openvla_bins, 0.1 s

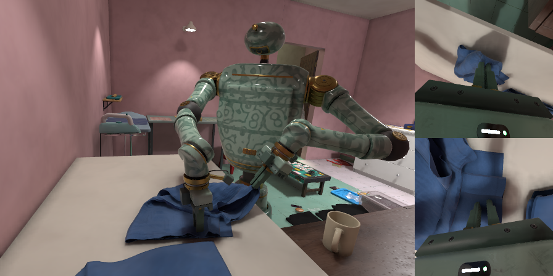R -25 241 595, 2 97 25, 33 23 -92, 15. L 158 150 704, -57 79 24, 30 47 -83, 3. Base. Camera 1227, 7 -97 -22

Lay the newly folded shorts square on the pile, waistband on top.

125 128 127 128 128 128 34 128 128 128 128 128 128 14 128 128 128
